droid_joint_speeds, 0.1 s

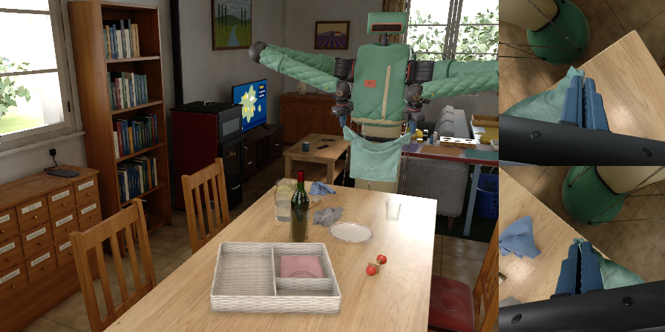R joints 108 43 -118 138 110 -71 -152, 428 -118 363, -36 0 -93, -78 55 30, 2. L joints 103 61 -113 140 105 -83 -153, 427 231 363, -36 0 -93, 69 67 -27, 2. Torso joints 840. Base. Camera 2613 393 811, -86 -42 -30, -44 90 0

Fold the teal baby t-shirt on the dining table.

[-0.14, 0.00, -0.11, 0.09, 0.00, 0.10, 0.04, 1.00, -0.15, 0.04, -0.12, 0.09, -0.01, 0.06, 0.03, 1.00, -0.022, 0.000, 0.000, 0.00]
